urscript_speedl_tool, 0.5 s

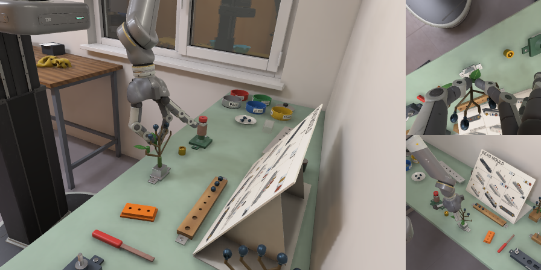R -108 373 690, 17 98 -9, 81 -9 58, 5, tips 0 -15 176, 30 125 157, 0 13 178, -30 123 159. Camera 494, 4 46 89, 100 -9 0

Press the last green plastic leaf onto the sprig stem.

speedl(in_tool([0.000, 0.003, -0.001, 0.08, -0.01, 0.10]), a=5)
rq_move(248)
set_thumb([0.000, 0.000, 0.000])
set_index([0.000, 0.000, 0.000])
set_middle([0.000, -0.002, -0.001])
set_ring([0.000, 0.000, 0.000])
